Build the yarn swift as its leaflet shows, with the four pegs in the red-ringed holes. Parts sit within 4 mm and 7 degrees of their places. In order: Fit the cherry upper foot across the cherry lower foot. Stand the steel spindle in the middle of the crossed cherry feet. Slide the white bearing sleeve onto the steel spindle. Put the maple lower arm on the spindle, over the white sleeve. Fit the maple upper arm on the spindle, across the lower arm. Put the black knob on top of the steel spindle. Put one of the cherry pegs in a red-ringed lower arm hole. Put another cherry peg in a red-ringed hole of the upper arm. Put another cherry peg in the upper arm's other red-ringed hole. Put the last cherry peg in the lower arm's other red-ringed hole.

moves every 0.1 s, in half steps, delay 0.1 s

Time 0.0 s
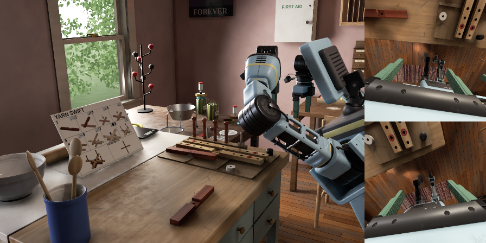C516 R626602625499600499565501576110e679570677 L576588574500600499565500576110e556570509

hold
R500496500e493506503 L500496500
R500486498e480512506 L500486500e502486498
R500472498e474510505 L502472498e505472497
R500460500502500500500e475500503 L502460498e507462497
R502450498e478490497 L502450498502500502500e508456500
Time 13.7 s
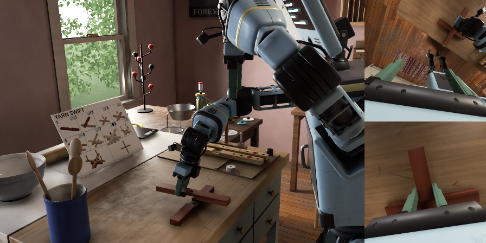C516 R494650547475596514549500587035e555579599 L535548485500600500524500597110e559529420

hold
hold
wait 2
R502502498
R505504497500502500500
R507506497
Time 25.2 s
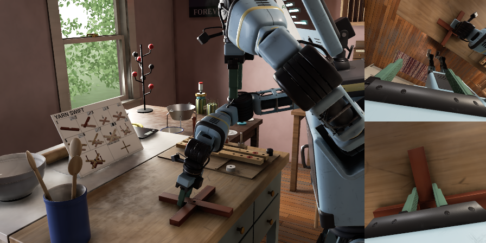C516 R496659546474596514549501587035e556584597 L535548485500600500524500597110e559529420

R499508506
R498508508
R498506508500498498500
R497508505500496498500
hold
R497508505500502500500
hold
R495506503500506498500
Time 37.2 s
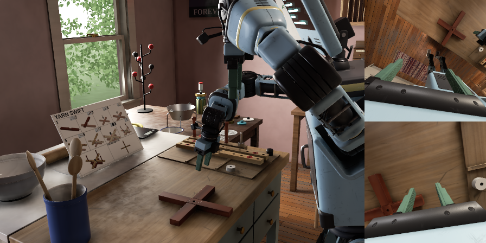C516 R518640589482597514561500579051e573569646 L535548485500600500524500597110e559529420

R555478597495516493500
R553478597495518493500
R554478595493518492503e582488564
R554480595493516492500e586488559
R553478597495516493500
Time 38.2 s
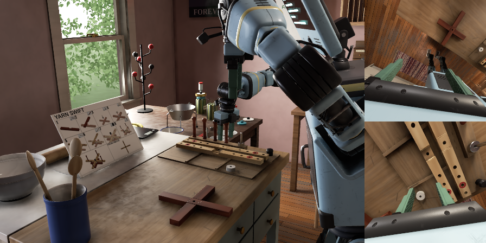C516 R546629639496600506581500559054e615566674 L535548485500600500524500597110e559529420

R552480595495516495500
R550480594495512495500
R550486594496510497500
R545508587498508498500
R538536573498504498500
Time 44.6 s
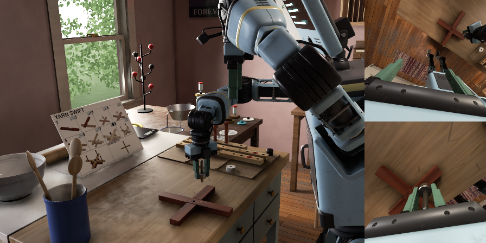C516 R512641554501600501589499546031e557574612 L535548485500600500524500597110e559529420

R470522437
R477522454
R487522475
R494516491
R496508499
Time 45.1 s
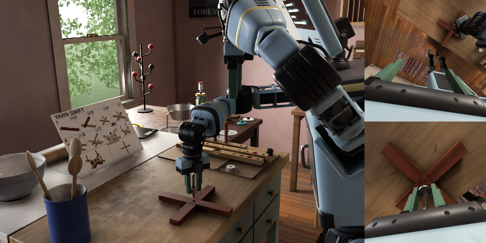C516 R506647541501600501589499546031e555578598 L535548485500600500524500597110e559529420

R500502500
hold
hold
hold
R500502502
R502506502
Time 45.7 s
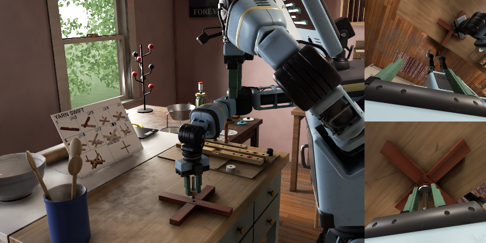C516 R506648541500600501589499546031e555579598 L535548485500600500524500597110e559529420

R502508502
R502508502
R502508502
R502510502
R502510500
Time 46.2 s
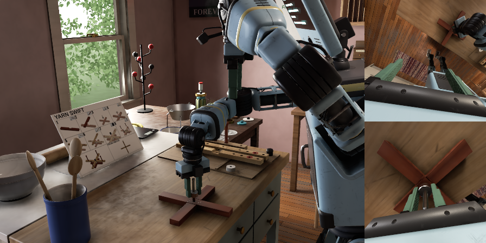C516 R506650541500600501589499546031e555580599 L535548485500600500524500597110e559529420

R500512500
R500516502
R499516504
R500510502
R500510502
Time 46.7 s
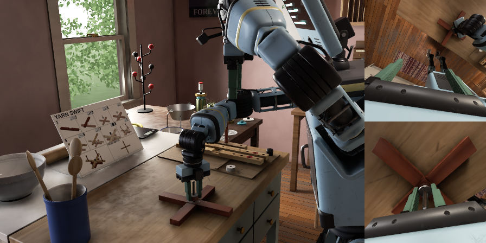C516 R506653541501600500589499546031e555581598 L535549485501600500524500597110e559529420

R500516502
R500520502
R498500502
R500500502
hold
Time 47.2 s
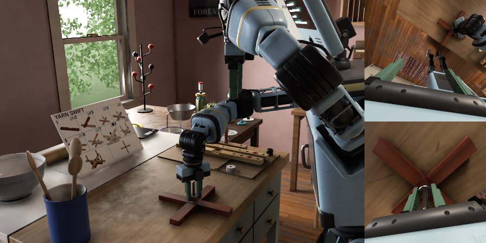C516 R506653541500600501589500546031e555582598 L535549485501600500524500597110e559529420

hold
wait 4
R500500500
R500502500
R500504500
R500508500
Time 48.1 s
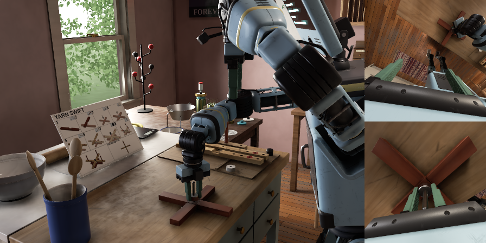C516 R506653541500600501589499546031e555581598 L535548485500600500524500597110e559529420

R500510500
R500514500
R500518500
R498500500
hold
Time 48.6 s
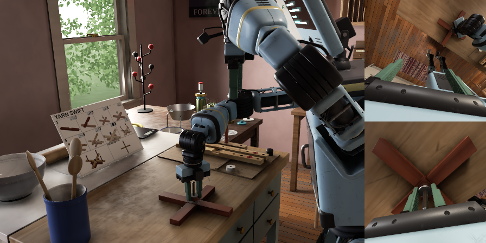C516 R506653541500600501589499546031e556582598 L535548485500600500524500597110e559529420

hold
hold
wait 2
R500500500
R500502500
R500504500
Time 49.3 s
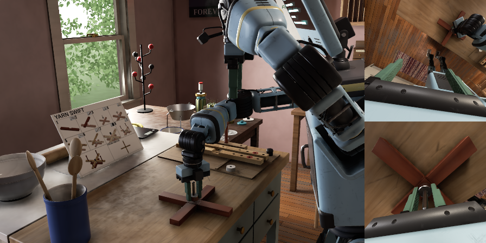C516 R506653541500600501589499546031e555582598 L535548485500600500524500597110e559529420

R502504498
R502506498
R502504500
R502500502
R499500504
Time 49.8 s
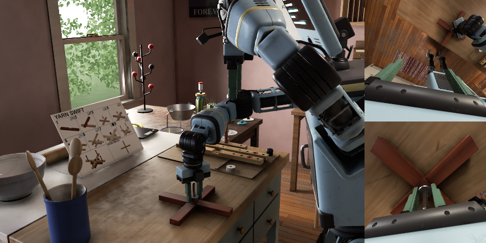C516 R507654541500600501589499546031e555582598 L535549485501600500524500597110e559529420

R499504504
R498506502
R498506500
R498504498
R498502498
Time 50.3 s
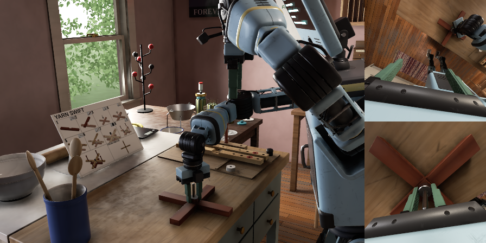C516 R506655541501600501589499546031e556583598 L535548485500600500524500597110e559529420

R498504498
R501504496
R500506498
hold
hold
R500504498
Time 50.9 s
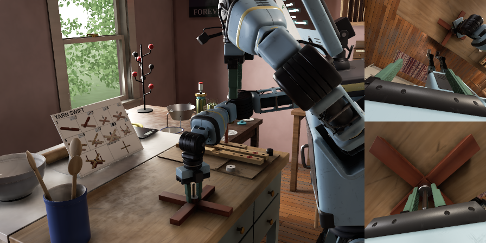C516 R506655541500600501589499546031e556583598 L535548485500600500524500597110e559529420

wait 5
R500502500500500500523
R500502500500498502500
hold
R500500498
hold
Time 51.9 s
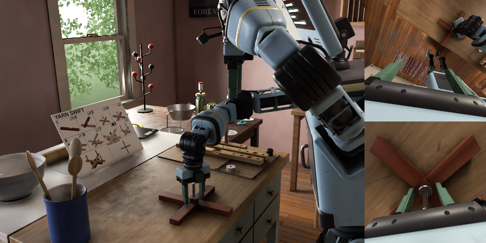C516 R506655541499600501589500547054e556583598 L535548485500600500524500597110e559529420

hold
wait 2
R500494500498502500500
R500486500
R500478502
R500470502500500498500
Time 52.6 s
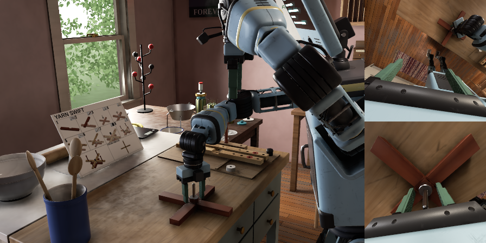C516 R506653541500600500589501546054e555581599 L535548485500600500524500597110e559529420

R499450504
R497428505
R492416519
R489418532
R481440549
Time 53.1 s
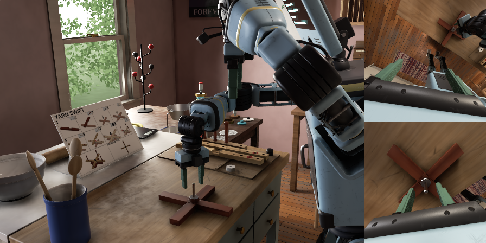C516 R506639543500600500589500546054e555573602 L535548485500600500524500597110e559529420

R478468565
R487494583
R499510594500502500503
R523518597
R544520593
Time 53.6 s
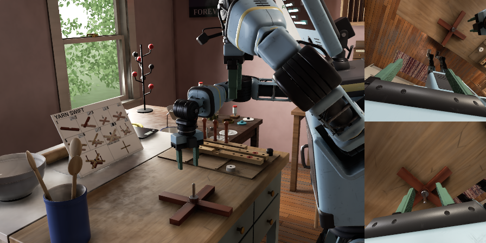C516 R502631562500600500589500545056e558569616 L535549485501600500524500597110e559529420

R557520588
R564520585500500498503
R569520580
R571522578
R574522575e565500579
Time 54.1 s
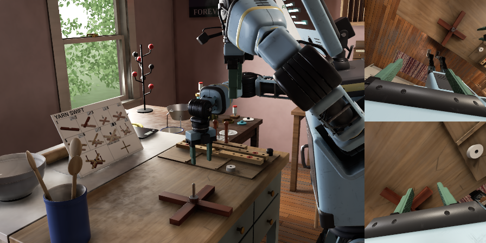C516 R519637587500600500589500545060e573571646 L535548485500600500524500597110e559529420

R577520573e570500576
R575522573e573504571
R573528571e575510563
R564528565498500500500e571510552
R556530555
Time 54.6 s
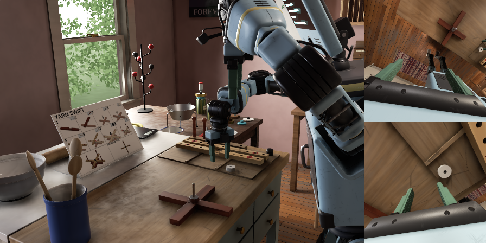C516 R537643605500600500589500545060e589572661 L535549485501600500524500597110e559529420

R544534542
R529530529
R517524516
R509518508
R502510502
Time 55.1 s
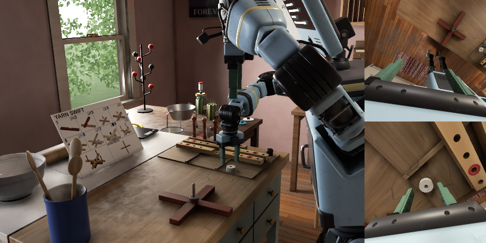C516 R547651616500600499589500545060e601575669 L535548485500600500524500597110e559529420

hold
hold
hold
R500508498
R501516496
R501526496
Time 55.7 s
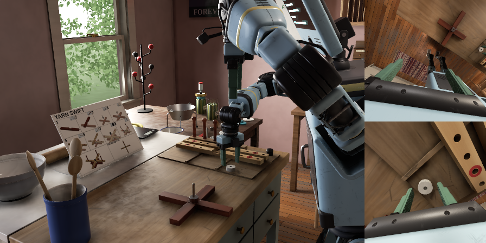C516 R547652616500600499589500545060e601576668 L535548485500600500524500597110e559529420

R501528496
R500522498
R500514500
hold
hold
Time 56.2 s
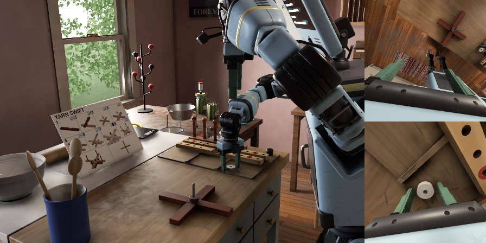C516 R548658615500600499589500545060e600579668 L535548485500600500524500597110e559529420

R500500500500500500460
R500500500500500500460
R500500500500500500460
R500500500500500500460
R500500500500500500490
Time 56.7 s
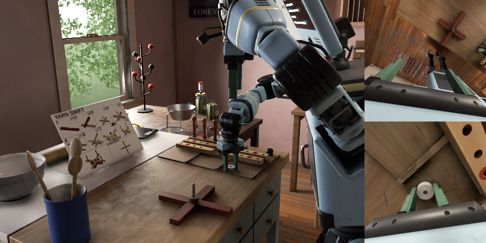C516 R548658615500600499589500545039e600579668 L535548485500600500524500597110e559529420

R500500500500500500490
R500500500500500500490
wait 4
R500486500
R498472498
R489464483
R477462462
R465462442e442480465
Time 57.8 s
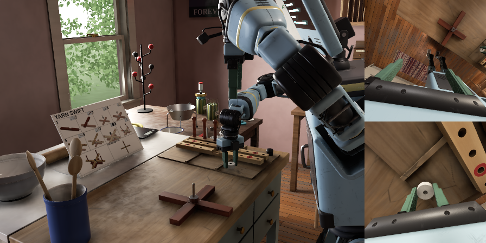C516 R547654614500600499589500545039e599577667 L535548485500600500524500597110e559529420

R455464425
R452466416
R451468412
R451472412
R449474412
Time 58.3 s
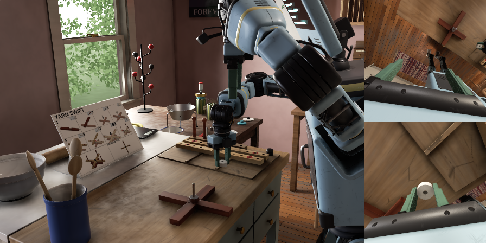C516 R536644594500600499589500545039e581573655 L535548485500600500524500597110e559529420

R449474414
R449474412e442486418
R449476412
R449478412
R449480412
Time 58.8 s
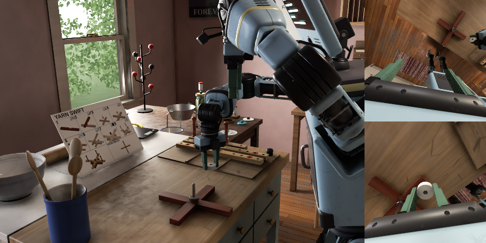C516 R521636568501600499589500545039e563571629 L535549485500600500524500597110e559529420

R449484414502500502500
R453488421
R460494430
R469504444
R478512459
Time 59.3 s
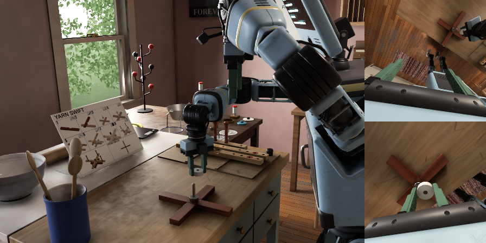C516 R510633548501600500589500545039e556571610 L535548485500600500524500597110e559529420

R487514477
R492512490
R496508497
hold
hold
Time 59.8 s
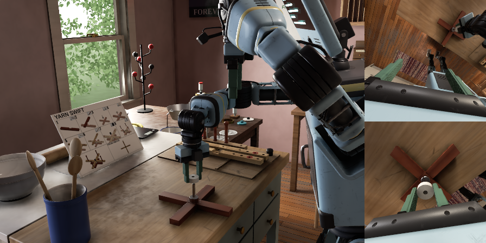C516 R506636542500600500589500545039e555573602 L535548485500600500524500597110e559529420

hold
R500502500
R502504498
R502506498
R502508498
R500508498
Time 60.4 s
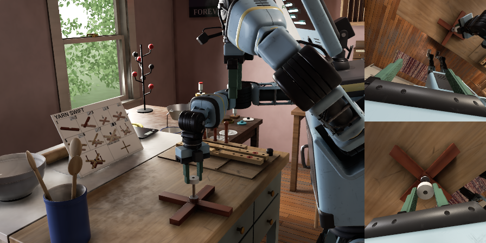C516 R506637542500600500589500545039e555573602 L535548485500600500524500597110e559529420

R500510498
R500510500
R500510500
R500510500
R500512500
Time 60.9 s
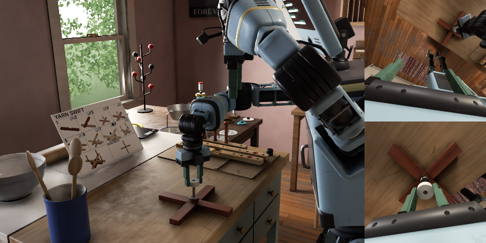C516 R506640541500600500589500545039e555575601 L535548485500600500524500597110e559529420

R500512500
R500512500
R500510500
R500510500
R500512500
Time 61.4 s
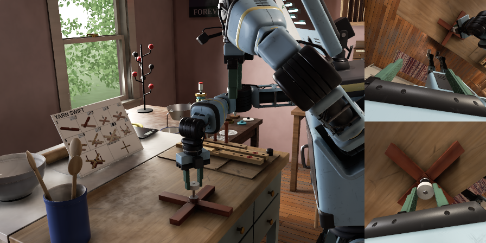C516 R506643541500600500589500545039e555577601 L535548485500600500524500597110e559529420

R500512500
R500510500
R500510500
R502512500
R502512500
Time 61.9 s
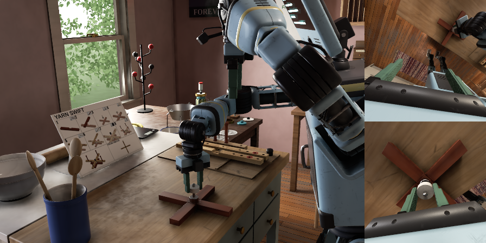C516 R506646541500600500589500545039e555579600 L535548485500600500524500597110e559529420

R500512500
R500510500
R500510500
R500510500
R500512500
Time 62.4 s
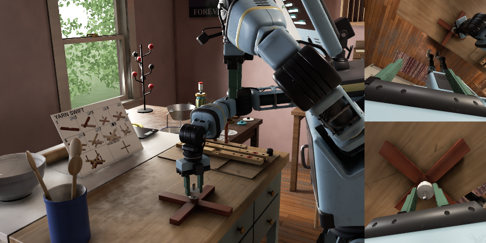C516 R506649541500600500589500545039e555580600 L535548485500600500524500597110e559529420

R500512500
R500512500
R500510500
R500508500
hold
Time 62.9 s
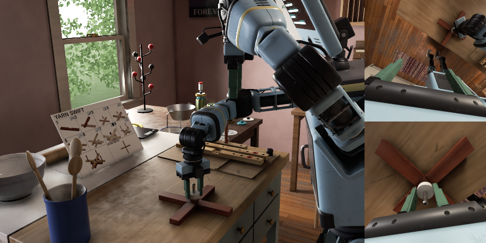C516 R506651541500600499589500545039e555581600 L535548485500600500524500597110e559529420

R500500500
hold
hold
hold
hold
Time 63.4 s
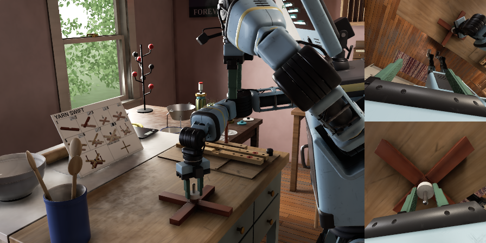C516 R506651541500600500589500545039e555581600 L535549485501600500524500597110e559529420

hold
R500500500500500500521
hold
hold
hold
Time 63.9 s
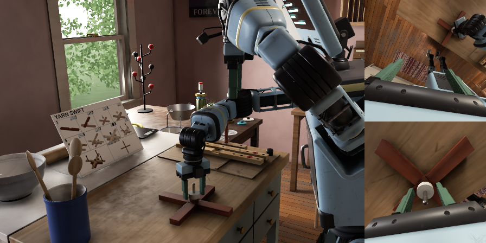C516 R506651541500600500589500545060e555581600 L535548485500600500524500597110e559529420

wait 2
R500494500
R500486500
R500478500
R499472504
R490466518
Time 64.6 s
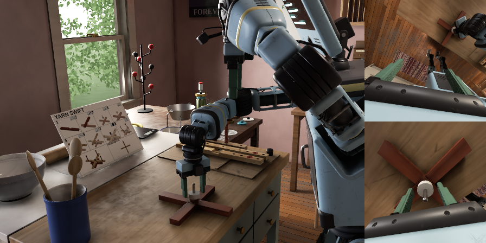C516 R506648541500600500589500545060e555579601 L535548485500600500524500597110e559529420

R478464538
R464476566500498498500
R457488589500496498500
R466496601500492500500
R481498608500488500500
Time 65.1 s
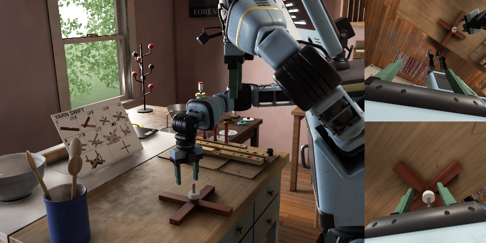C516 R499641557501600500588500547060e556576610 L535549485501600500524500597110e559529420

R499500612500486500500
R511502611500484500500
R522502609500484500500
R528502608500484500496
R532500609500482500500
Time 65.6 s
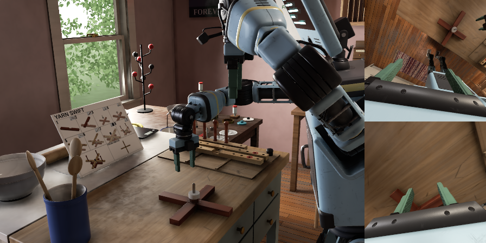C516 R500641584500600500582500558060e562576629 L535548485500600500524500597110e559529420

R537500608500482498500
R539500606500482498500
R539502604500484498496
R542502603500484500500
R544502603500482500500
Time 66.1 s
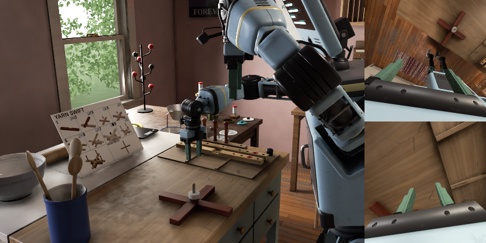C516 R510642616500600500570500571052e580575654 L535548485500600500524500597110e559529420

R544502603500484498500e562492554
R542504603500486498500e560492547
R542506603500488500500e561498541
R542508603500490500500e560502537
R537510596
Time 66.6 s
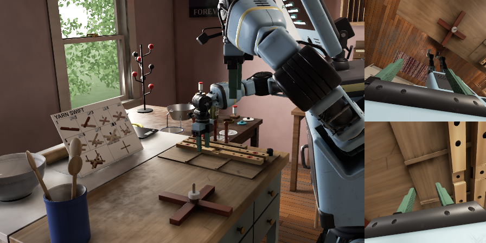C516 R522643644500600500560500580052e597574666 L535548485500600500524500597110e560528420

R535518585500498498500
R527518567
R520522549
R512522529500500500500
R505516515
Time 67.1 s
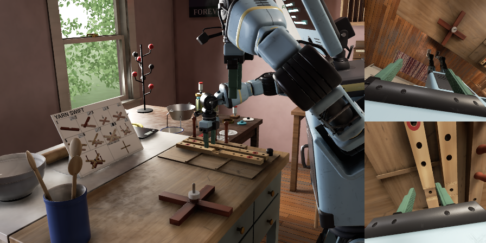C516 R529647662500600500558500581052e604576670 L535548485500600500524500597110e559529420

R501508504
hold
hold
hold
R496510497
R495518497
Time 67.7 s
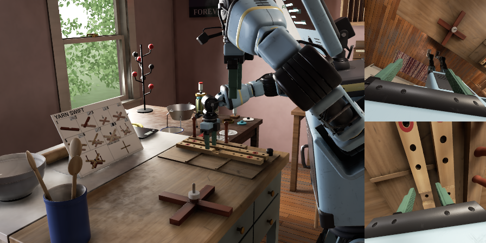C516 R530649664500600500558500581052e605577670 L535548485500600500524500597110e559529420

R495526497
R496528499
R500524500
R500514500
hold
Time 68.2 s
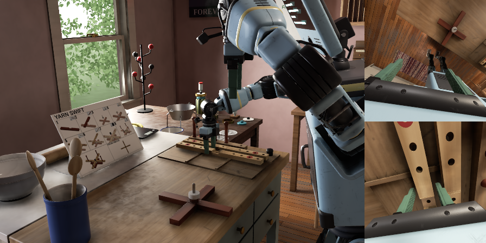C516 R529656663500600500558500581052e603580669 L535549485501600500524500597110e559529420

R500502500
R500500500500500500460
R500500500500500500460
R500500500500500500460
R500500500500500500464
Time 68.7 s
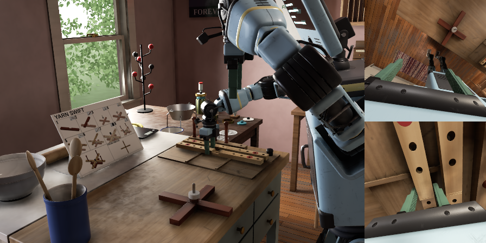C516 R529656663500600500558500581036e603580669 L535548485500600500524500597110e559529420

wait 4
R500486500
R499472496
R495462476
R493460454500502500500
R489460426500508500500
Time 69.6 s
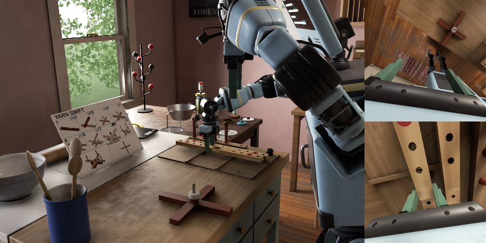C516 R528651661500600500558500581035e603578670 L535548485500600500524500597110e559529420

R484460409500516500500e470480486
R484466403500526498500e463480482
R485470407498532498500e461486480
R489478416498536498500e465492480
R487476426500538502500e468490479
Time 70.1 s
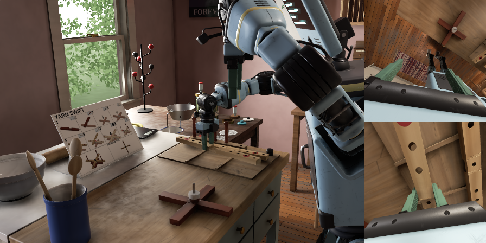C516 R524641636501600500575500566035e594573665 L535549485501600500524500597110e559529420

R491482429500538500500
R489482428498536500500
R489482428498536500500
R486480430500536500500
R488480430500536500500
